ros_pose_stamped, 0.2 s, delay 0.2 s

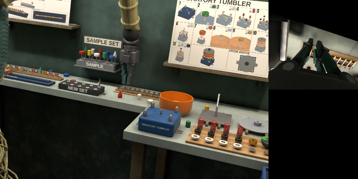R 747 11 47, -1 0 -100, 68 -73 -1, 13. Camera -31 -1448 520, 47 83 -30, 88 -47 8
pose: {position: {x: 0.7475, y: 0.0105, z: 0.0468}, orientation: {x: -0.931, y: -0.364, z: 0.002, w: 0.003}}
gripper: {position: 0.0128}

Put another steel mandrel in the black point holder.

pose: {position: {x: 0.7466, y: 0.0099, z: 0.0293}, orientation: {x: -0.931, y: -0.364, z: 0.002, w: 0.003}}
